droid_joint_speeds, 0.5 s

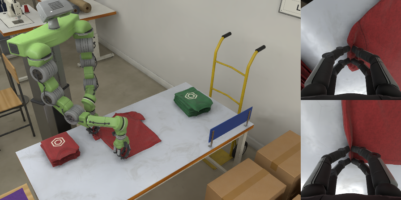R joints -3 7 32 62 135 126 72, 543 -177 19, 0 -1 -100, 41 91 -1, 0, tips 18 -8 147, 18 8 146, -18 8 146, -18 -7 147. L joints -56 -22 39 93 126 140 38, 259 -66 28, 0 0 -100, 81 59 0, 0, tips 19 7 147, 18 -8 148, -18 -7 147, -18 8 146. Torso joints 736. Base. Camera 1244 -1276 1322, -35 75 -57, 91 42 -1

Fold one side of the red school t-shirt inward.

[-0.06, 0.05, 0.07, -0.06, -0.15, 0.17, -0.03, 1.00, 0.000, 0.000, 0.000, 0.000, 0.000, 0.000, 0.000, 0.000, 0.000, 0.000, 0.000, 0.000, 0.18, -0.20, 0.34, 0.06, -0.25, 0.39, -0.18, 1.00, 0.000, 0.000, 0.000, 0.000, 0.000, 0.000, 0.000, 0.000, 0.000, 0.000, 0.000, 0.000, 0.000, 0.000, 0.000, 0.000]
